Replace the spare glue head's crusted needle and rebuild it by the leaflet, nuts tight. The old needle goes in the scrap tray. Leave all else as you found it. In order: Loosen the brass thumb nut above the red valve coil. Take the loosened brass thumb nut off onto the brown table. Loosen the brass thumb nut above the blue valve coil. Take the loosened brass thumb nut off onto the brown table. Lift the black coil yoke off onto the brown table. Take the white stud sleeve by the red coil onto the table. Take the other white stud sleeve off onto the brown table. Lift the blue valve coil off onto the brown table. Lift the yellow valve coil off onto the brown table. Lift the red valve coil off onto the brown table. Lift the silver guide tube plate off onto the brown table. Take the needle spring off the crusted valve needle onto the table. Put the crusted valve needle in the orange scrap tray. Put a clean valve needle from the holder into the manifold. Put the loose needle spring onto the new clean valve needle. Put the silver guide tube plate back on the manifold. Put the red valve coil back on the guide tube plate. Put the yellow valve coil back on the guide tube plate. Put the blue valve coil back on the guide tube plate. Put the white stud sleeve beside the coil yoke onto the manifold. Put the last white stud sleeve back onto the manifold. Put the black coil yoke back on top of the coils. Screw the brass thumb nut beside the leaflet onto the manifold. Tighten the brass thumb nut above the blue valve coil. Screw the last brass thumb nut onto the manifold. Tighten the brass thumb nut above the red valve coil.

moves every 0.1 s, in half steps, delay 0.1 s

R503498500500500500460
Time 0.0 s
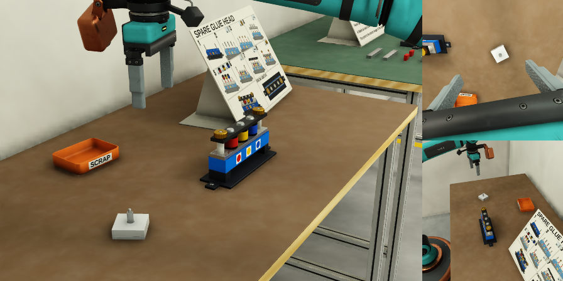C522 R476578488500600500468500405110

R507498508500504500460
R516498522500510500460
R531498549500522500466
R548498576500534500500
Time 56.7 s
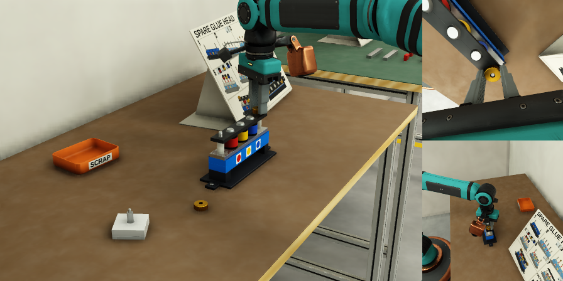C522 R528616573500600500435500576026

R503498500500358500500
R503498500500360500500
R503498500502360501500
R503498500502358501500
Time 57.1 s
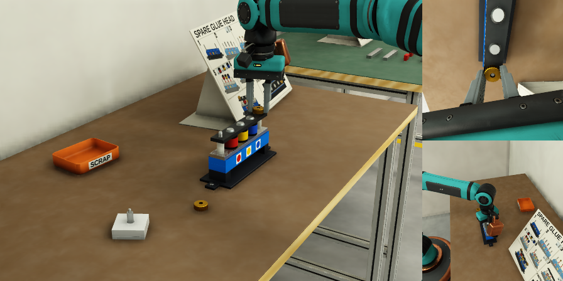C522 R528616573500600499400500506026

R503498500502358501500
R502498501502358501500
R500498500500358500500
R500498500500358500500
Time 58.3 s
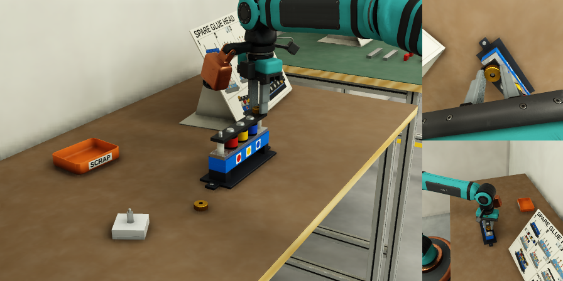C522 R528616573500600500564500423026

R501498498500360500500
R501498498500360500500
R501498498500364500500
R501498498500400500500
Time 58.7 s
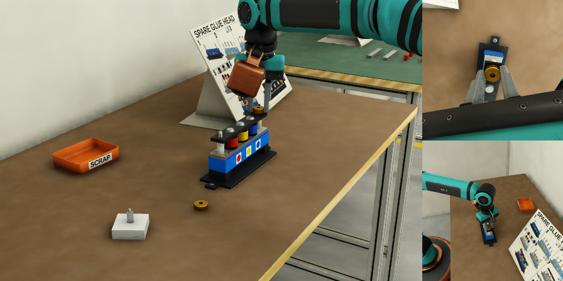C522 R528616573500600500600500492026

R501498498500444500500
hold
hold
hold
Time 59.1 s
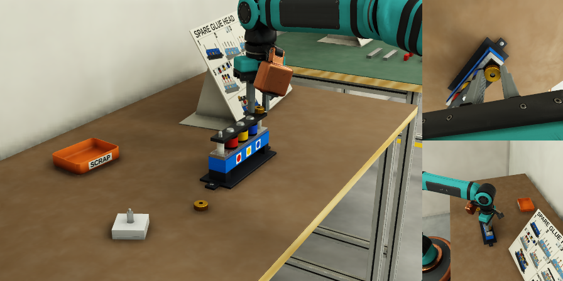C522 R528615573500600500593500536026

R501498498500500500510
R501498498500500500508
hold
hold
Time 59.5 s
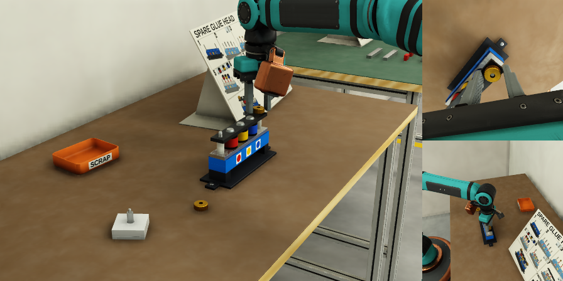C522 R528616574500600499593500536034

R502496497502506501500
R501496498502542501500
R501496498500586500500
R501498498500622500500
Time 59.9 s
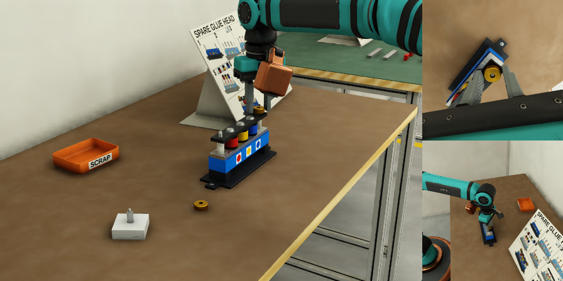C522 R529615574500600500597500526034

R501498498500638500500
R502498497500642500500
R502496497500642500500
R502498497500642500500
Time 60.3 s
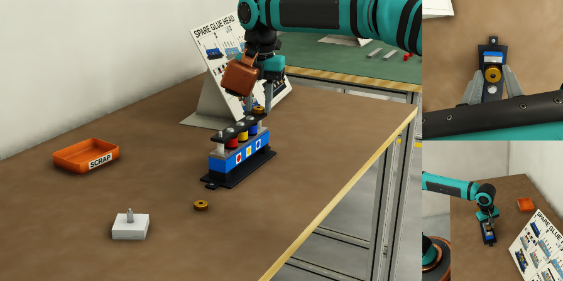C522 R529616574500600500587500451034

R501498498500642500500
R500498497502642501500
R500496497502642501500
R501496496502642501500
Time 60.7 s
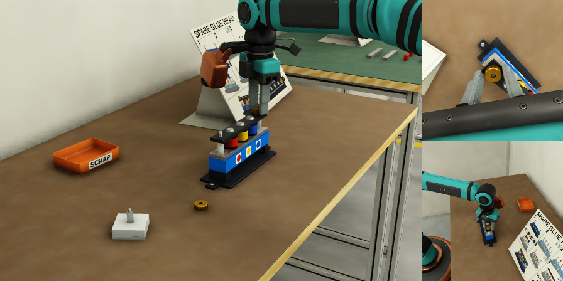C522 R528616574500600500524500403034

R502496497500642500500
R502498497500640500500
R501498498500640500500
R501498498501642498500
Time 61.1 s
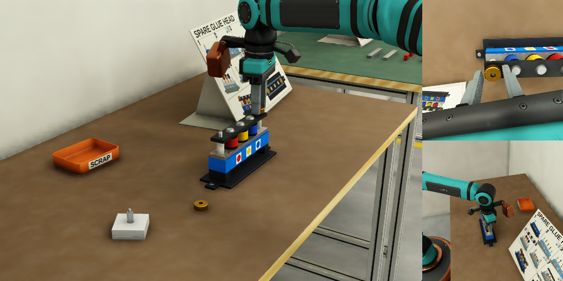C522 R529616574500600499446499416034

R501496498501642498500
R502496497501642498500
R501498496500642500500
R501498496500642500500
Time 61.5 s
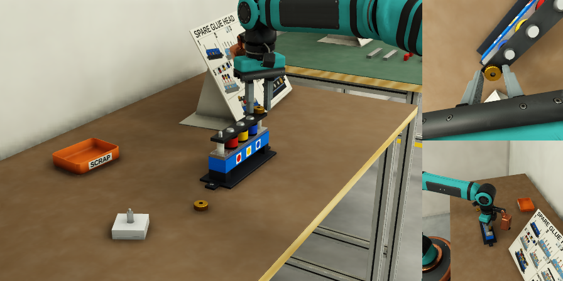C522 R529615574500600500402500481034

R500498497500642500500
R501496498501642498500
R501496498501642498500
R501496498501642498500
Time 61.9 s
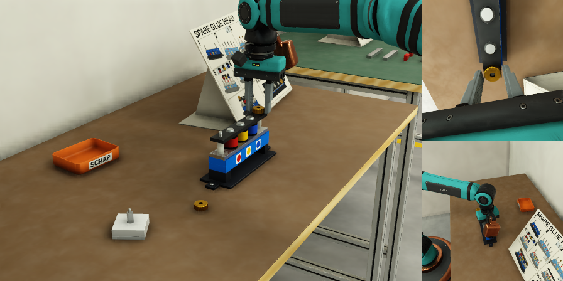C522 R529616574500600500419500559034

R501498498500642500500
R501498498500642500500
R501498498500642500500
R500498497500640500500
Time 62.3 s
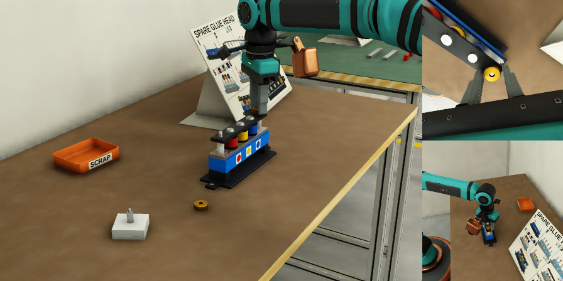C522 R529616574500600500488500599034

R500498497500640500500
R501498496500628500500
R502496497500596500500
R502496497499560502466
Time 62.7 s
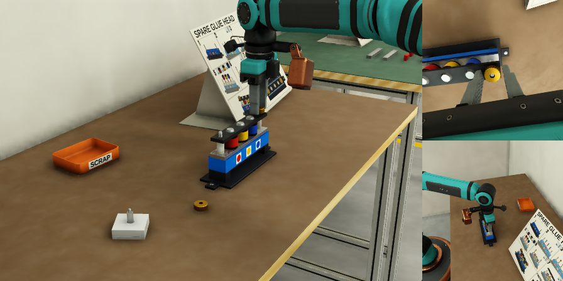C522 R528616574500600500554500584034

hold
R501498498
hold
R501498498500482500500
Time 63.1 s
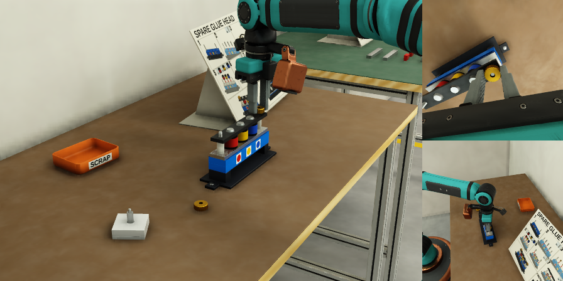C522 R528615573500600500574500567027

R501498498500442500500
R501498498500400500500
R501498498500372500500
R501498498500362500500
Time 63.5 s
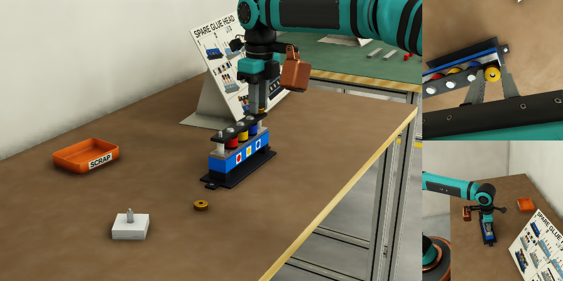C522 R528615573500600500548500588027

R501498498500360500500
R501498498500358500500
R501498498500358500500
R503498500500358500500
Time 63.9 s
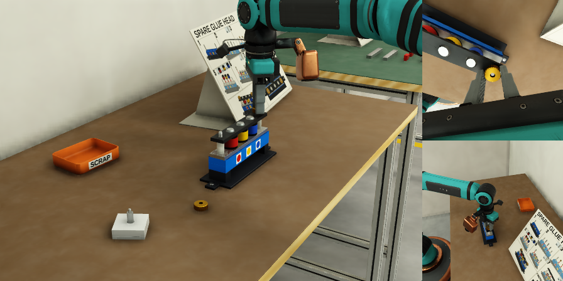C522 R528615573500600500480500598027

R503498500500360500500
R503498500500360500500
R503498500500360500500
R501498498500358500500
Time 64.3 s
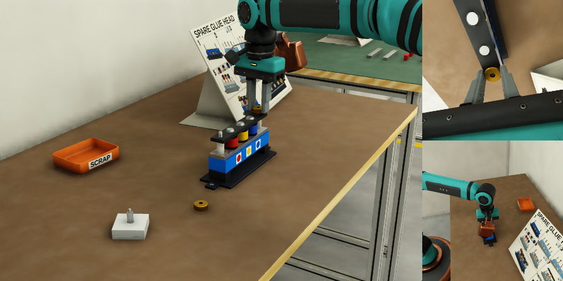C522 R528615573500600500411500545027

R501498498500358500500
R501498498500358500500
R501498498500360500500
R503498500500360500500
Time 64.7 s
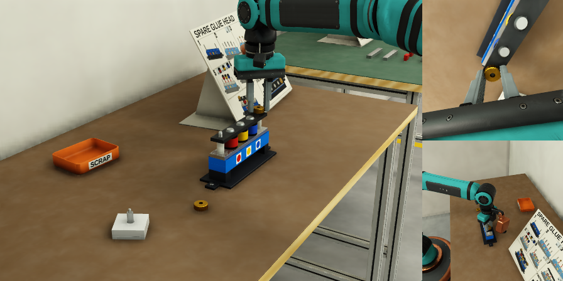C522 R528615573500600500403500476027

R503498500500360500500
R501498498500358500500
R501498498500358500500
R501498498500358500500
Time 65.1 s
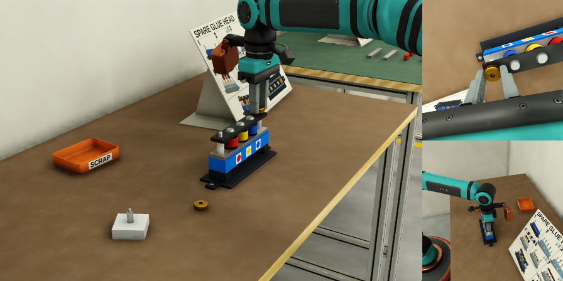C522 R529615573500600500450500413027

R501498498500360500500
R501498498500360500500
R501498498500360500500
R501498498500358500500
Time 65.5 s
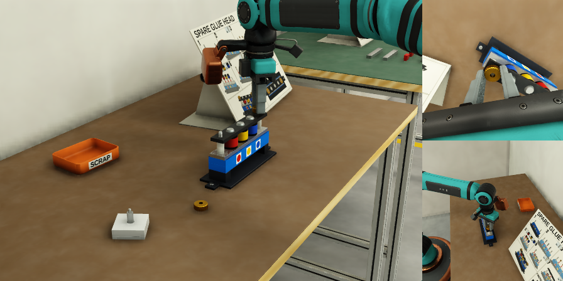C522 R529615573500600500528500404027

R501498498500360500500
R501498498500360500500
R501498498500360500500
R501498498500360500500
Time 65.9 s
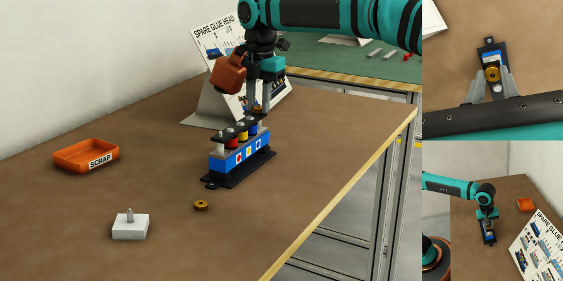C522 R528615573500600500593500463027

R501498498500364500500
R501498498500400500500
R501498498500444500500
hold
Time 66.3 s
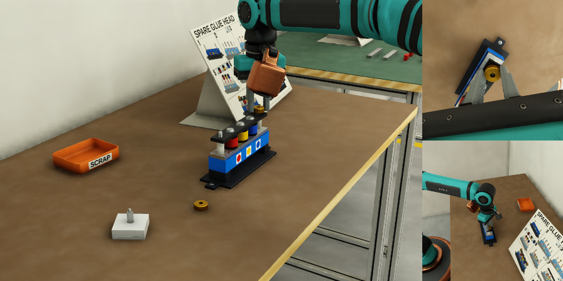C522 R528615573500600500596500528027

hold
hold
R501498498500500500510
R501498498500500500508
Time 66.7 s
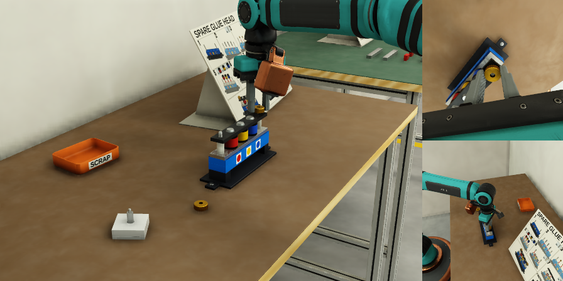C522 R528615573500600500593500536027

hold
hold
R502496497500506500500
R502496497500542500500
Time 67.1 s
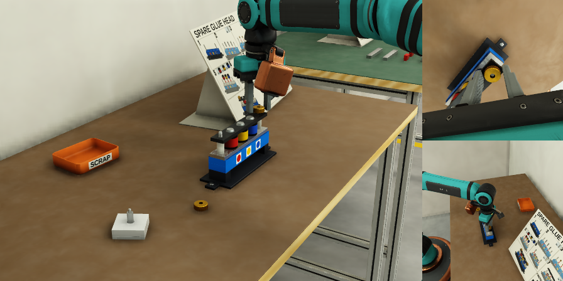C522 R528615574500600500593500536035

R501496498500586500500
R501498498500622500500
R501498498500638500500
R502498497500640500500
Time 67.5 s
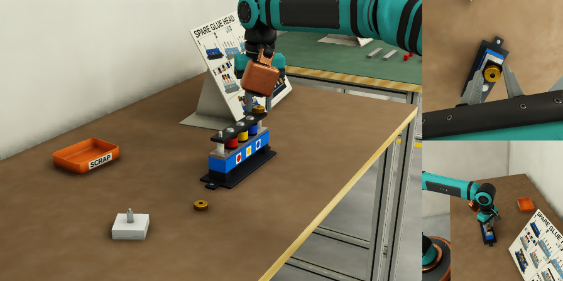C522 R529615574500600500600500500035

R502496497500642500500
R501496496502642501500
R500498497502642501500
R500498497502642501500
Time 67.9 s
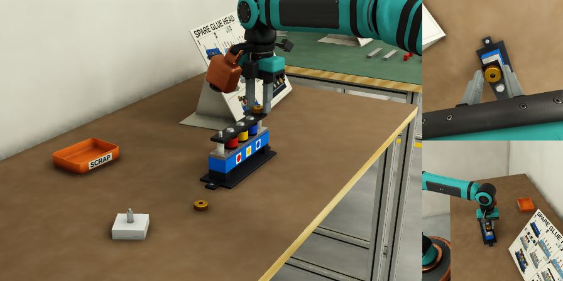C522 R529615574500600500561500421035

R501498498500642500500
R501498498500642500500
R502496497500642500500
R502496497502642501500
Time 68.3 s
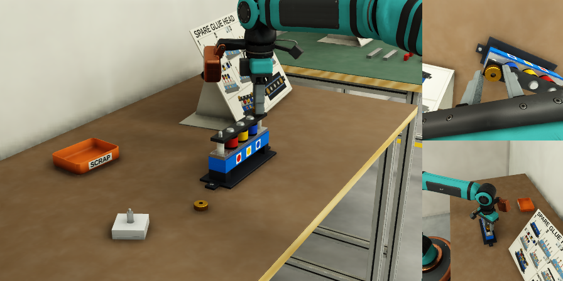C522 R528615574500600499484499401035

R502496497503642500500
R501498498501642498500
R500498497500642500500
R500498497500642500500
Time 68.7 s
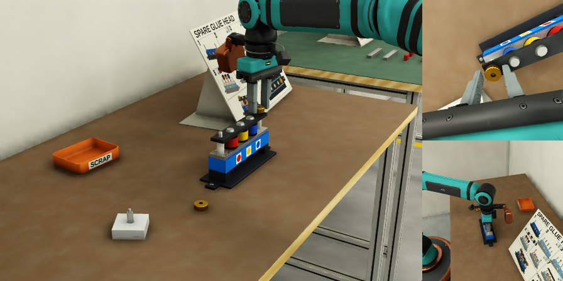C522 R529615574500600500423500436035

R502496497500640500500
R502496497501640498500
R501498498501642498500
R500498497501642498500
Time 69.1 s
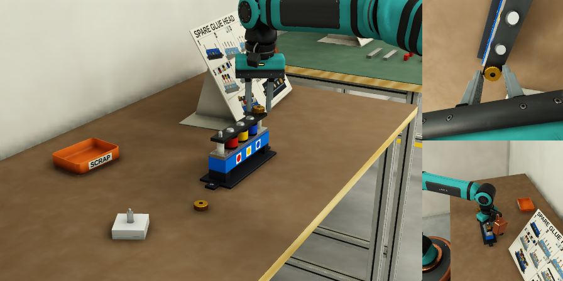C522 R529615574500600500402500522035

R500498497500642500500
R501498498500642500500
R501496498500642500500
R501498498500642500500
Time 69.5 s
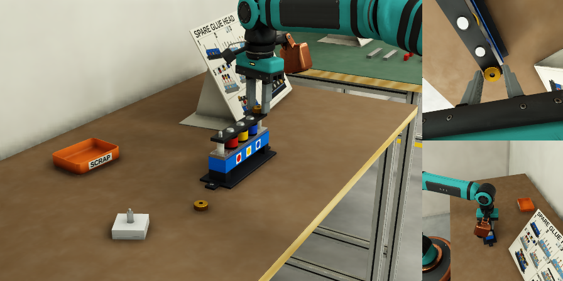C522 R529615574500600500449500586035

R501496498500642500500
R502498497500642500500
R502496497500642500500
R502498497500628500500
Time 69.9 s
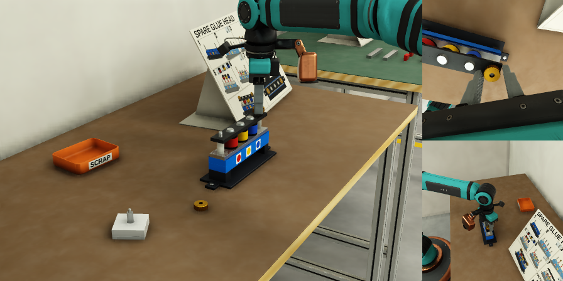C522 R529615574500600500528500596035

R500498497500596500500
R501498498499558502465
R501498498499526502500
hold
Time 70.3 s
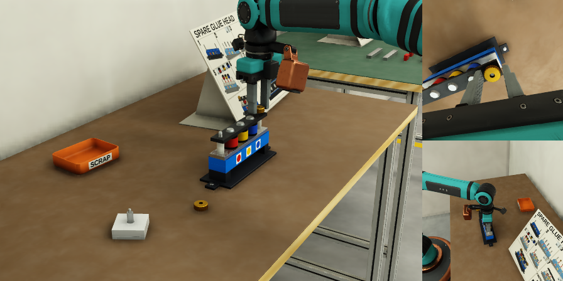C522 R528615574500600500572500570028

R501496498500502500500
R501496498500482500500
R501496498500442500500
R501496498500398500500
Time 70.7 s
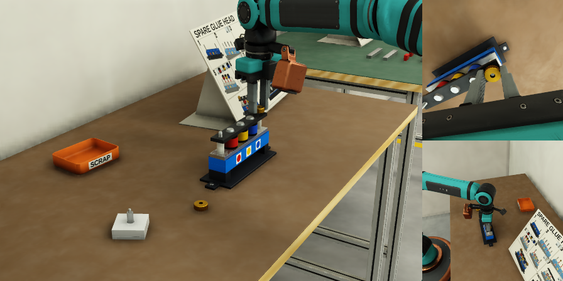C522 R528615574500600500572500570027

R501496498500370500500
R501496498500360500500
R503496500500358500500
R503496500500358500500
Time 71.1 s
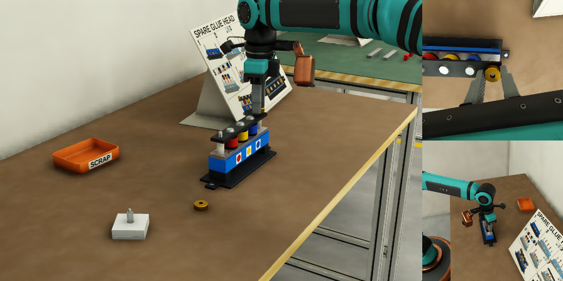C522 R528615573500600500520500598027

R503496500500358500500
R503496500500358500500
R503496500500356500500
R503496500500356500500
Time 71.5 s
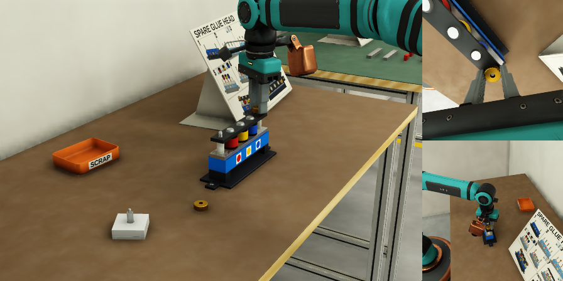C522 R528615573500600500443500582027

R503496500500356500500
R503496500502358501500
R503496500502358501500
R503496500502358501500
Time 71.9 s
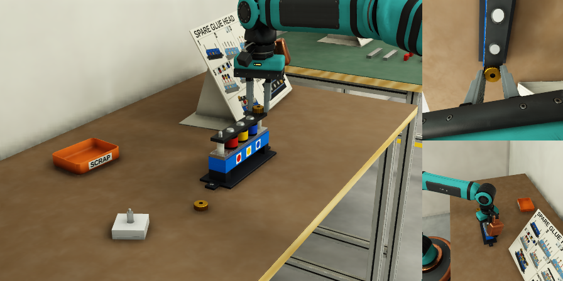C522 R528615573500600499401500516027

R502496501502356501500
R502496501502356501500
R500496500502358501500
R500496500502358501500
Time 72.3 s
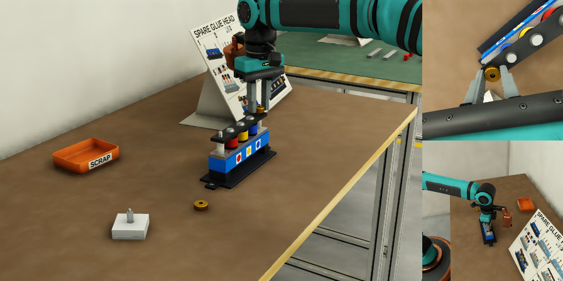C522 R529615573500600500427500432027

R500496500502358501500
R500496500499356502500
R500496500499356502500
R501496498499358502500
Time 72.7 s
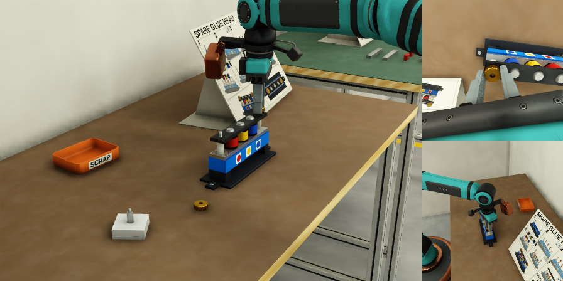C522 R529615573501600500489500401027

R501496498499358502500
R501496498500358500500
R501496498500356500500
R501492498500356500500
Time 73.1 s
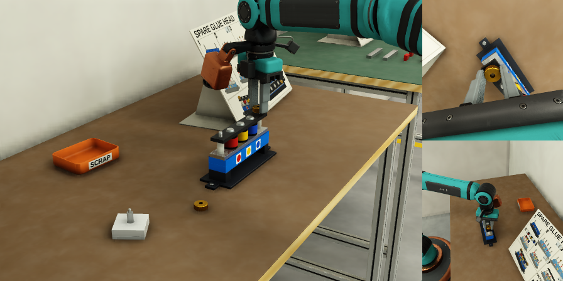C522 R529615574500600500571500430027

R501490498500366500500
R501490498500404500500
hold
hold
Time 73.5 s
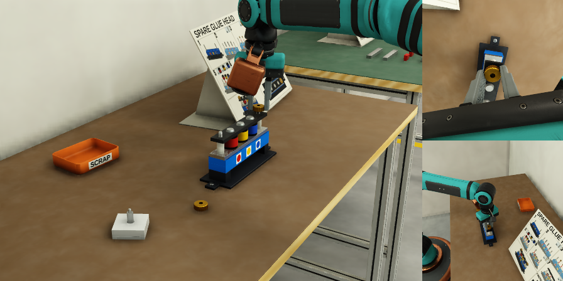C522 R529614574500600500600500493027

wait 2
R502496497500500500500
hold
R504488501
R508472506500504500500
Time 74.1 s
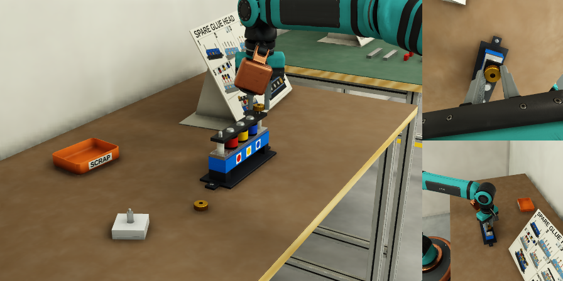C522 R529614574500600500600500496027

R528464526500514500500
R556466555500530500500
R581484582500544500500
R595504597500552500500
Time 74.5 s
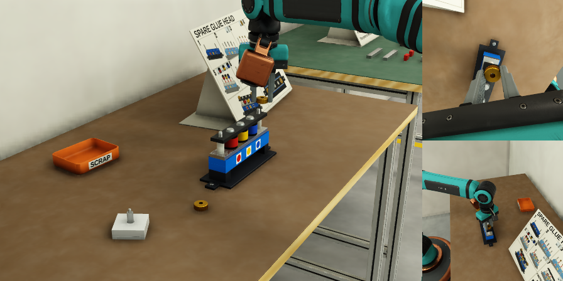C522 R534609579500600499599500487027

R596532598501552498500
R591558589501550498500
R576586575501542498500
R559612558501532498500
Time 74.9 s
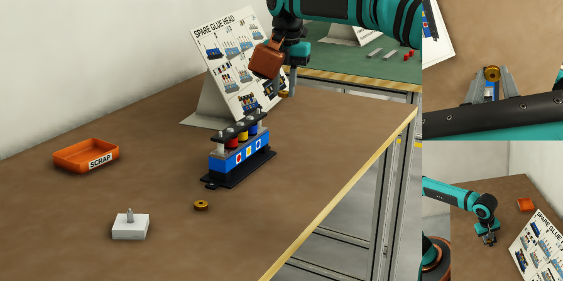C522 R549615595500600499591500458027

R541622539503522500500
R524624521
R514602508503506500500
R506574502
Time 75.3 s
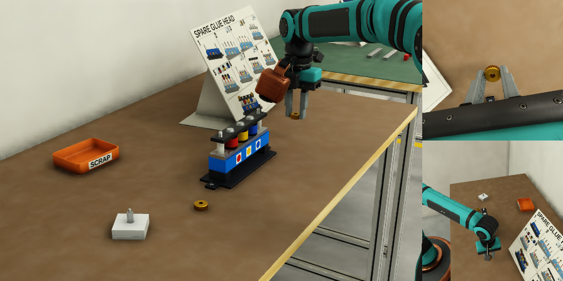C522 R555632602500600500585500448027

R503542500
R501518498500500500500
R501504496
hold
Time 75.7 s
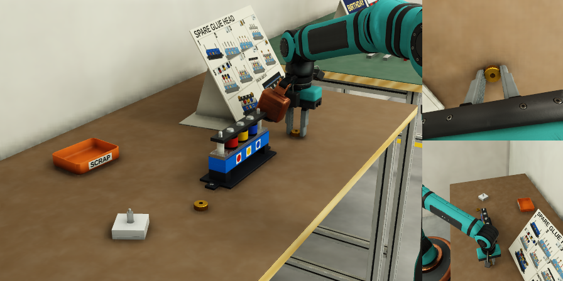C522 R556643602500600500585500447027

hold
hold
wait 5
R502496497500500500515
hold
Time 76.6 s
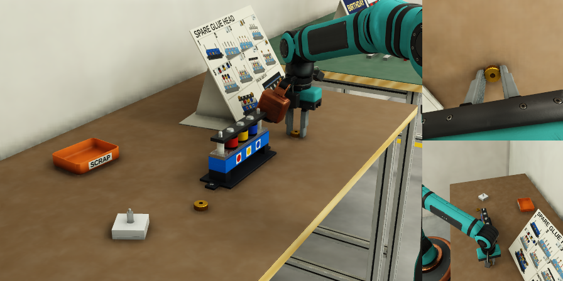C522 R556643602500600500585500447029

hold
R500498497
R500486497
R500466497
R498432493
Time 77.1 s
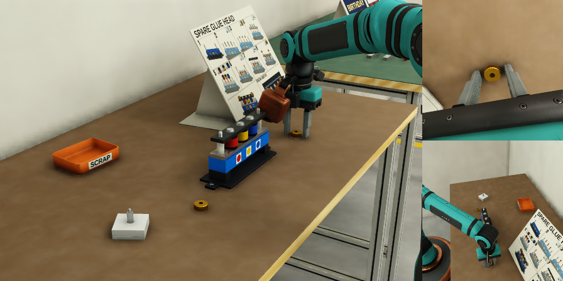C522 R556642602500600500585500447042

R489400484
R474380465
R455382443
R439398421500500500504
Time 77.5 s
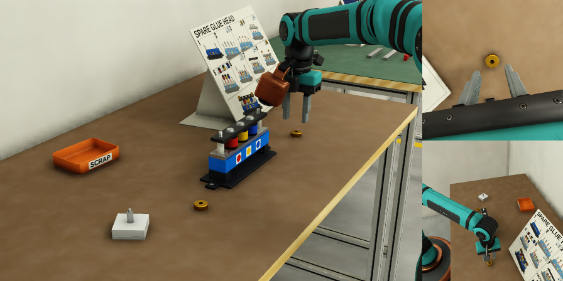C522 R553627599500600500585500447042

R425420408
R416442396
R411460389
R409476385
